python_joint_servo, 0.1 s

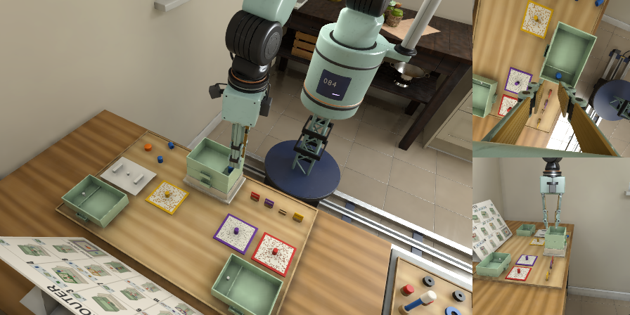R joints 10 44 102 0 34 69, 805 -131 198, 0 0 -100, -98 -21 0, 34. Torso joints 259. Base. Camera 1316 78 784, -63 -26 -73, -47 88 9
arm.servo_j([0.166, 0.772, 1.777, -0.003, 0.589, 1.197])
arm.gripper.move(0.034)
torso.move(0.259)
base.move(0.000, 0.000, 0.000)

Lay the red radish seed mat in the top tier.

arm.servo_j([0.109, 0.817, 1.730, -0.005, 0.595, 1.144])
